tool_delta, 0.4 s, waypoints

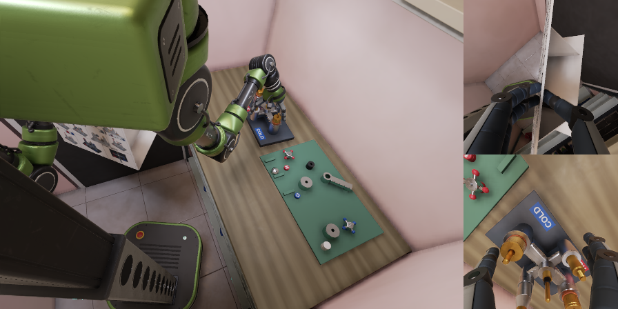R 217 699 701, -1 100 0, -97 -1 25, 126, tips 0 -76 145, 12 74 147, -12 74 146. L -517 599 604, -29 96 -2, 37 13 92, 0, tips 0 7 144, 12 -6 146, -12 -7 146. Base. Camera 1671, 7 82 56, 100 -8 0

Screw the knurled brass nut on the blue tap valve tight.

R499498500500500500500t500500500i500500500m500500500 L500501499t500475485i500524486m500523487 B500500500
